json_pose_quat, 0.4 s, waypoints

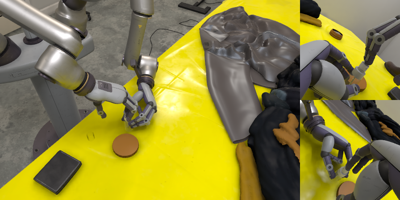R 593 114 104, 1 1 -100, 37 93 1, 57, tips 17 14 137, 26 87 137, 5 89 138, -15 89 133. L 596 155 42, 25 -91 -32, -97 -23 -10, 19, tips 17 -35 136, 24 -72 138, 6 -71 137, -11 -28 70. Camera 1065 -52 684, -58 36 -73, 52 85 0
{"right": {"position": [0.593, 0.114, 0.104], "rotation": [0.002, 0.189, 0.982, 0.007], "gripper": 0.057, "thumb": [0.017, 0.014, 0.137], "index": [0.026, 0.087, 0.137], "middle": [0.005, 0.089, 0.138], "ring": [-0.015, 0.089, 0.133]}, "left": {"position": [0.596, 0.155, 0.042], "rotation": [0.327, 0.621, -0.526, 0.480], "gripper": 0.019, "thumb": [0.017, -0.035, 0.136], "index": [0.024, -0.072, 0.138], "middle": [0.006, -0.071, 0.137], "ring": [-0.011, -0.028, 0.070]}}

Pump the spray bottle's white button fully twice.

{"right": {"position": [0.591, 0.112, 0.087], "rotation": [0.000, 0.188, 0.982, -0.001], "gripper": 0.058, "index": [0.026, 0.089, 0.138]}, "left": {"position": [0.595, 0.155, 0.040], "rotation": [0.328, 0.622, -0.526, 0.479], "gripper": 0.005, "thumb": [0.018, -0.075, 0.116], "index": [0.022, -0.048, 0.129], "middle": [0.005, -0.050, 0.128]}}
